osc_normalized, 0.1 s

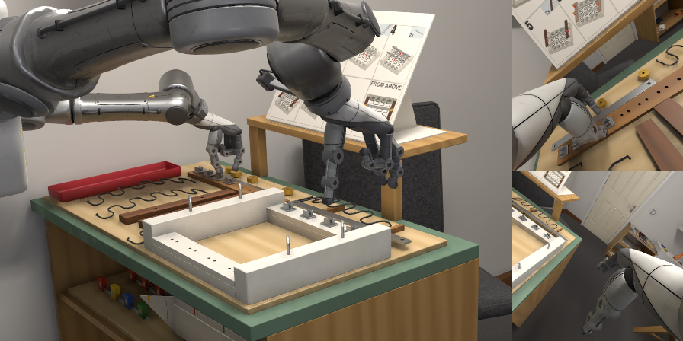R 504 -395 236, 0 0 -100, 100 -1 0, 104, tips 9 -10 133, 26 112 135, 7 113 135, -11 43 72. L 783 366 64, 4 0 -100, -100 1 -4, 14, tips 15 -29 134, 16 -73 135, 7 -47 80, -11 -43 71. Base. Camera -300 -1278 592, 56 79 -26, 81 -59 -5

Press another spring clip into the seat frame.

[0.000, 0.000, 0.000, 0.000, 0.000, 0.000, -1.00, 0.000, 0.000, 0.000, 0.000, 0.000, 0.000, 0.000, 0.000, 0.000, 0.000, 0.000, 0.000, 0.002, -0.006, -0.005, 0.000, 0.000, 0.000, 0.73, 0.000, 0.000, 0.000, 0.000, 0.000, 0.000, 0.000, 0.000, 0.000, 0.000, 0.000, 0.000, 0.000, 0.000, 0.000]
